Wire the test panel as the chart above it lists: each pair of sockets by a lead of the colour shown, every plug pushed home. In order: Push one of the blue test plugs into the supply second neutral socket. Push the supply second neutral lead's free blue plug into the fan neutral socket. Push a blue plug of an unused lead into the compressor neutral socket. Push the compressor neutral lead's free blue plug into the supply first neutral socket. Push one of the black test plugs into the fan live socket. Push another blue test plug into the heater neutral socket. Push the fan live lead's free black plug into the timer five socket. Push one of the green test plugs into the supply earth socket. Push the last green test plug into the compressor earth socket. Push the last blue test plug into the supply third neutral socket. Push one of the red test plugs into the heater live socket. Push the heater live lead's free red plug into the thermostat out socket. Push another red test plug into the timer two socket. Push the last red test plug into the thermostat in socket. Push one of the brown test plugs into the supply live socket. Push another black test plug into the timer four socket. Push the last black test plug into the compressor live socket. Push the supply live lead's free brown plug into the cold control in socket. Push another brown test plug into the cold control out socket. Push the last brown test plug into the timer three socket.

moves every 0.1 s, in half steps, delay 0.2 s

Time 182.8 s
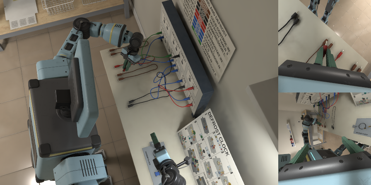C565 R516805332478555581537581455110e476788233 L478877464474587459415499553011e418822500

L566448468499426498500e501480502
L567450472499426498500e503478500
L568450477498426501500e504482499
L567452480498426501500e509484498
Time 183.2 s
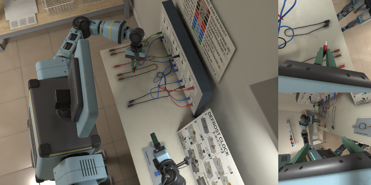C565 R516805332478555581537581455110e476788233 L491867458497588452400500507011e418819500

L567452480500428500500e513482498
L567452480500428500500
L568452481498426501500
L566452485498426501500
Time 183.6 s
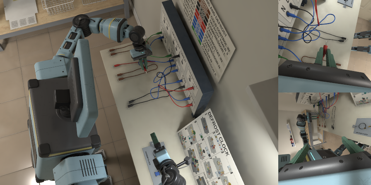C565 R516806332478555581537581455110e476788233 L506856454523588457412500453011e422815499

L564454485500426500500
L562454486500426500500
L562456489499426498500e554464472
L560456490499426498500e562462463
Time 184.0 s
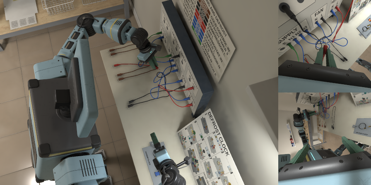C565 R516805332478555581537581455110e476788233 L521846451542588476451500413011e431810496

L557456490498426501500e566462455
L556464491498432501500e564462449
L551474492500442500500e559472448
L539494496500460500500
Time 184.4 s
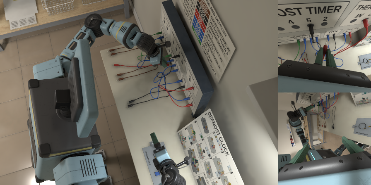C565 R516805332478555581537581455110e476788233 L534836449549587501504499400011e445801486

L526516501500480500500
L516520505500492500500
L510516503
hold
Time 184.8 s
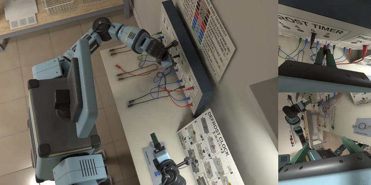C565 R516806332478555581537581455110e476788233 L542836448547587514529500404011e452801480

hold
L500500500
hold
hold
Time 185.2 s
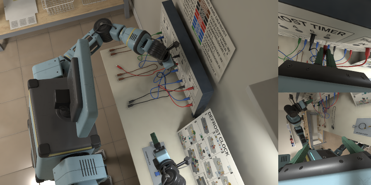C565 R516805332478555581537581455110e476788233 L543838449547587514529500404011e453801480

hold
hold
hold
hold
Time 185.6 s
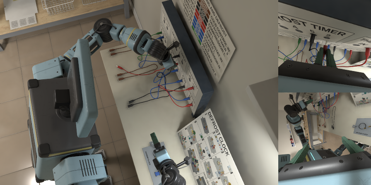C565 R516806332478555581537581455110e476788233 L543838449547587514529500404011e453801480

hold
hold
hold
hold
